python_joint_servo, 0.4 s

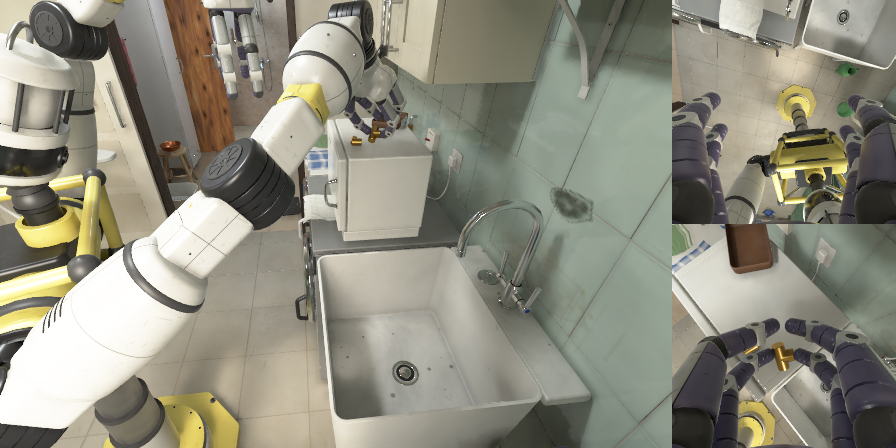R joints 125 1 -94 37 107 -81 103, 958 7 729, 49 27 -83, 45 -89 -2, 7, tips 29 -18 231, 29 14 229, -29 29 234, -29 -30 234. L joints 161 -2 -138 48 -13 115 -65, 564 93 881, 0 0 -100, -16 -99 0, 202, tips 29 117 235, 29 -117 235, -29 -117 234, -29 117 235. Torso joints 448. Camera 335 -835 1059, 40 72 -57, 87 -49 0
right.servo_j([2.175, 0.023, -1.635, 0.652, 1.873, -1.416, 1.789])
right.gripper.move(0.007)
right.move_thumb(0.029, -0.018, 0.231)
right.move_index(0.029, 0.014, 0.229)
right.move_middle(-0.029, 0.029, 0.234)
right.move_ring(-0.029, -0.030, 0.234)
left.servo_j([2.812, -0.027, -2.417, 0.842, -0.230, 2.013, -1.132])
left.gripper.move(0.202)
left.move_thumb(0.029, 0.117, 0.235)
left.move_index(0.029, -0.117, 0.235)
left.move_middle(-0.029, -0.117, 0.234)
left.move_ring(-0.029, 0.117, 0.235)
torso.move(0.448)

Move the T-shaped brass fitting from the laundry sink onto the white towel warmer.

right.servo_j([2.170, 0.043, -1.642, 0.710, 1.850, -1.370, 1.817])
right.gripper.move(0.006)
right.move_index(0.029, 0.015, 0.230)
right.move_middle(-0.029, 0.014, 0.229)
right.move_ring(-0.029, -0.014, 0.229)
left.servo_j([2.813, -0.024, -2.416, 0.845, -0.229, 2.010, -1.131])
